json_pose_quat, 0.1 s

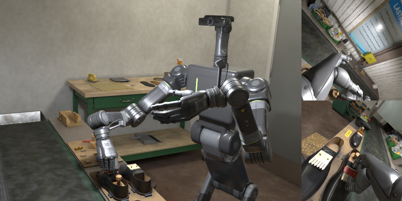R 558 -93 73, -6 0 -100, 29 96 -2, 18, tips 17 24 106, 17 69 107, 6 44 74, -10 41 65, -21 40 58. L 589 212 445, 24 -96 -12, -92 -26 29, 96, tips 15 12 123, 21 -106 124, 4 -106 125, -13 -107 122, -28 -104 102. Base. Camera 1312 908 688, -67 -70 -24, -73 68 4
{"right": {"position": [0.558, -0.093, 0.073], "rotation": [0.028, -0.145, -0.989, 0.006], "gripper": 0.018, "thumb": [0.017, 0.024, 0.106], "index": [0.017, 0.069, 0.107], "middle": [0.006, 0.044, 0.074], "ring": [-0.010, 0.041, 0.065], "little": [-0.021, 0.040, 0.058]}, "left": {"position": [0.589, 0.212, 0.445], "rotation": [0.482, 0.651, -0.368, 0.457], "gripper": 0.096, "thumb": [0.015, 0.012, 0.123], "index": [0.021, -0.106, 0.124], "middle": [0.004, -0.106, 0.125], "ring": [-0.013, -0.107, 0.122], "little": [-0.028, -0.104, 0.102]}, "base": [0.000, 0.000, 0.000]}

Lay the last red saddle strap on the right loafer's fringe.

{"right": {"position": [0.555, -0.102, 0.090], "gripper": 0.017, "thumb": [0.017, 0.023, 0.107], "ring": [-0.010, 0.040, 0.065], "little": [-0.021, 0.039, 0.059]}, "left": {"position": [0.589, 0.213, 0.445]}}
